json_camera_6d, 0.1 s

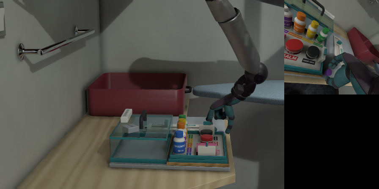R 275 122 1661, 2 97 23, -89 -9 45, 32, tips 15 23 125, 24 70 126, 7 70 126, -10 40 66, -22 39 59. Base. Camera 541, -2 -97 -23
{"arm": {"position": [0.275, 0.122, 1.661], "rotation": [-0.461, 0.213, -0.862, -0.887, -0.092, 0.452], "gripper": 0.032, "thumb": [0.015, 0.023, 0.125], "index": [0.024, 0.070, 0.126], "middle": [0.007, 0.070, 0.126], "ring": [-0.010, 0.040, 0.066], "little": [-0.022, 0.039, 0.059]}, "base": [0.000, 0.000, 0.000]}

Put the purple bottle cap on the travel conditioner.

{"arm": {"position": [0.275, 0.132, 1.663], "rotation": [-0.460, 0.213, -0.862, -0.888, -0.092, 0.452], "gripper": 0.023, "thumb": [0.015, 0.028, 0.125], "index": [0.024, 0.064, 0.126], "middle": [0.007, 0.064, 0.126], "ring": [-0.010, 0.041, 0.066], "little": [-0.022, 0.039, 0.059]}, "base": [0.000, 0.000, 0.000]}
